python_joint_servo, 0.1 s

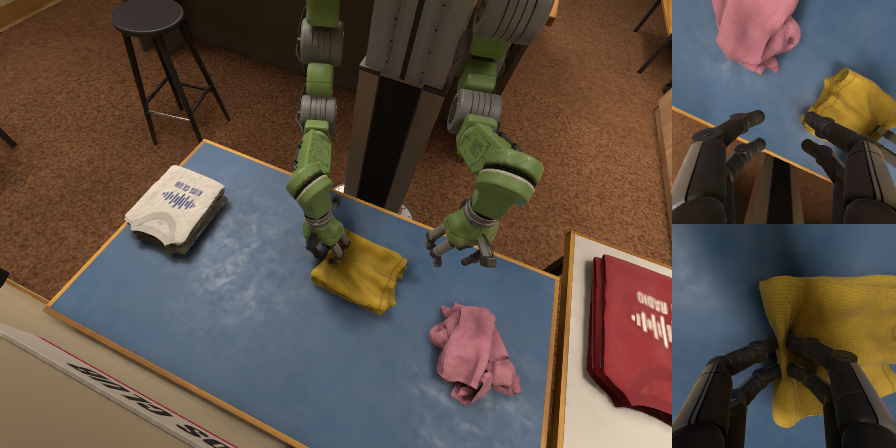R joints -22 10 16 84 144 132 68, 486 27 840, 0 24 -97, 1 97 24, 4, tips 19 -12 144, 18 9 143, -18 9 144, -18 -8 143. L joints 13 -30 95 54 107 162 -147, 443 283 986, 1 0 -100, 49 -87 0, 44, tips 18 30 147, 18 -30 147, -18 -30 147, -18 30 147. Torso joints 725. Base. Camera 858 158 1615, -50 -17 -85, -41 91 6
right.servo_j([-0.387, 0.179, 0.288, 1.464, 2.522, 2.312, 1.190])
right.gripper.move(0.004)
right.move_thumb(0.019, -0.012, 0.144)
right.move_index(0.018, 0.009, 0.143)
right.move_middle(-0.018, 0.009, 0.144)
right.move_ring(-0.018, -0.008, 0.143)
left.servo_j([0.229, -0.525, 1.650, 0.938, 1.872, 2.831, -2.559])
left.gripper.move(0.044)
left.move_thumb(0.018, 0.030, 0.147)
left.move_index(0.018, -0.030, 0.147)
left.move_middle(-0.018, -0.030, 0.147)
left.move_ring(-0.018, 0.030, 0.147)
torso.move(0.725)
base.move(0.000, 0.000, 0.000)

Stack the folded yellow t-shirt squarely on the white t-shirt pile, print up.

right.servo_j([-0.391, 0.182, 0.283, 1.460, 2.526, 2.304, 1.199])
right.gripper.move(0.000)
right.move_thumb(0.019, 0.006, 0.135)
right.move_index(0.018, -0.016, 0.129)
right.move_middle(-0.018, -0.018, 0.129)
right.move_ring(-0.018, 0.017, 0.129)
left.servo_j([0.229, -0.524, 1.651, 0.936, 1.872, 2.832, -2.559])
left.move_ring(-0.018, 0.030, 0.146)
